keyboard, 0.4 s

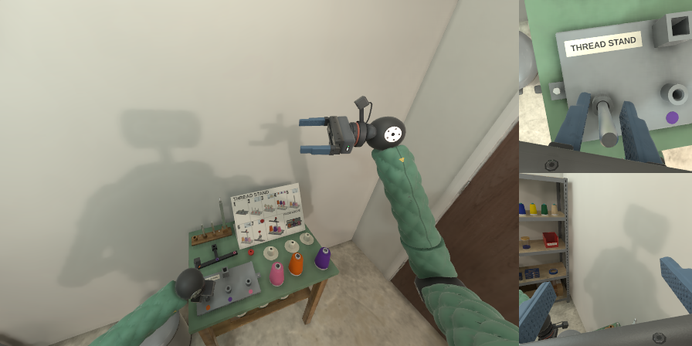R 127 174 475, -99 7 15, 12 -31 94, 110. L -229 814 350, 1 96 30, 100 0 -4, 32. Camera 886, 0 54 84, 100 0 0

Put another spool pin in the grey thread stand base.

L> a1 r1 w8 q1 x1
